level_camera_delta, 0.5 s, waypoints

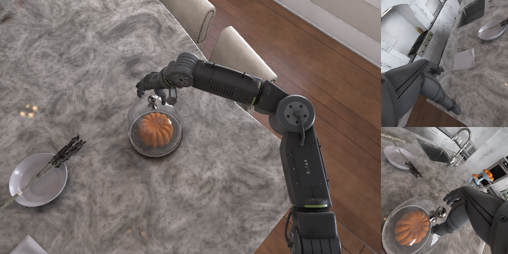R -77 745 497, -2 100 1, -93 -2 36, 65, tips 13 2 104, 18 80 106, 4 78 106, -10 78 103, -23 77 91. L -118 651 -114, 0 100 0, 100 0 0, 81, tips 13 10 103, 18 -89 104, 3 -90 105, -11 -90 102, -24 -88 86. Camera 1009, 5 88 47, 100 -6 0

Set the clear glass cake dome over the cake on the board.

R539432458505500513505t500497500i500500500m500502500r500503500l500505498 L500500500500500500500
